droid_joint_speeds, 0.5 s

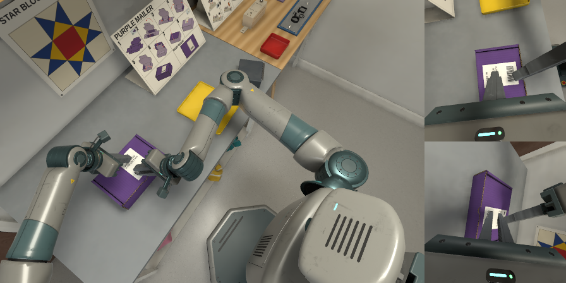R joints 84 15 -83 124 -139 90 4, 593 91 116, 66 32 -68, 70 4 71, 14. L joints 104 34 -102 91 -65 65 -34, 661 90 115, 2 -41 -91, -100 -6 0, 0. Torso joints 595. Base. Camera 249 131 911, 24 -33 -91, -79 -62 1

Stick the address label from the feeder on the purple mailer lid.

[0.00, 0.00, 0.00, 0.00, 0.00, 0.00, 0.00, 0.89, 0.00, 0.00, 0.00, 0.00, 0.00, 0.00, 0.00, 1.00, 0.000, 0.000, 0.000, 0.000]
